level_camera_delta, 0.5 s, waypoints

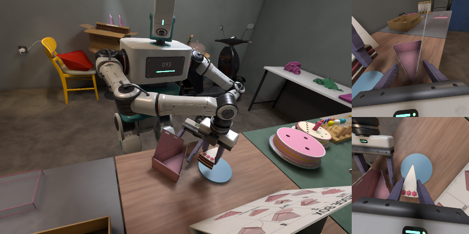R 209 485 468, 10 99 14, 78 2 -63, 43. L 96 549 533, -50 50 -70, -81 0 58, 88. Base. Camera 581, 8 55 83, 99 -14 0

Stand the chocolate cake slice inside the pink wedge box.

R413487511505492506499 L500500500500499500500 B500500500
